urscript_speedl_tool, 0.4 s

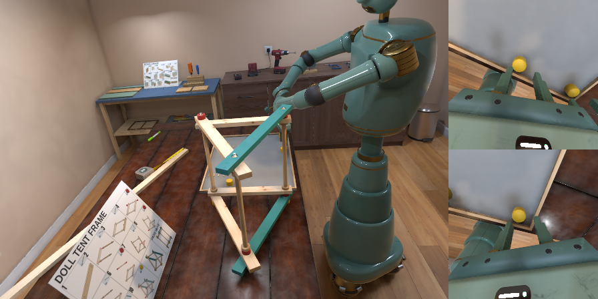R 249 763 1589, 0 100 0, -39 0 92, 43. L 230 763 1420, 0 100 0, -15 0 99, 43. Base. Camera 825, -6 48 88, 99 12 0

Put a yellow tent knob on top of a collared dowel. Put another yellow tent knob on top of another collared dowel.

speedl(in_tool([0.017, -0.015, 0.063, 0.00, 0.00, -0.01]), a=5) # right
rq_move(155) # right
speedl(in_tool([0.011, -0.019, 0.063, 0.00, 0.00, 0.00]), a=5) # left
rq_move(156) # left
set_base([0.000, 0.000, 0.000])
